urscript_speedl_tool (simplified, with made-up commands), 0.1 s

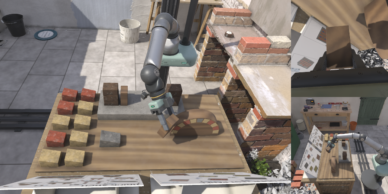R 149 672 529, 44 74 -52, 62 18 77, 56. Base. Camera 858, 5 70 71, 100 -7 0

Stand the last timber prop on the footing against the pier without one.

speedl(in_tool([0.073, 0.217, -0.181, -0.73, 0.02, -0.51]), a=5)
rq_move(149)
set_base([0.000, 0.000, 0.00])
